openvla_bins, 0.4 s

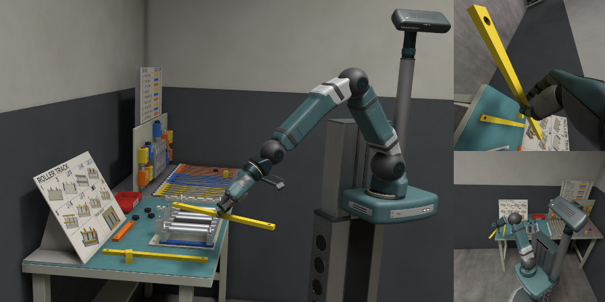R -15 183 1397, -53 76 39, -48 11 -87, 4, tips 14 33 124, 16 60 125, 6 45 63. Base. Camera 628, 4 -98 -19

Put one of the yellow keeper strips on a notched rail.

127 128 129 128 128 128 0 128 128 128 128 128 128 128 128 128 174 125 97
